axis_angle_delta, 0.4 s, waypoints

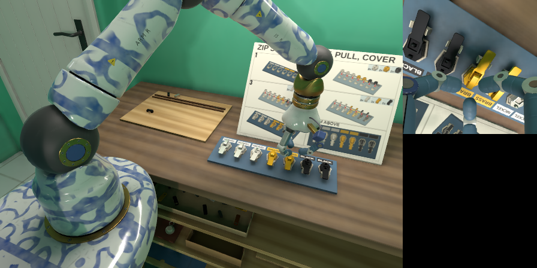R 444 -355 47, 0 0 -100, 0 100 0, 24, tips 0 -20 133, 17 11 132, -17 10 132. Base. Camera -166 -344 496, 76 33 -57, 39 -92 -2

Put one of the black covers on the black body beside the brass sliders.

position: 0.6 2.1 0.1; rotation: 0.01 0.01 1.00 1.5; gripper: 2.0; thumb: 0.0 0.2 0.0; index: -0.1 -0.1 0.0; middle: 0.1 -0.1 0.0
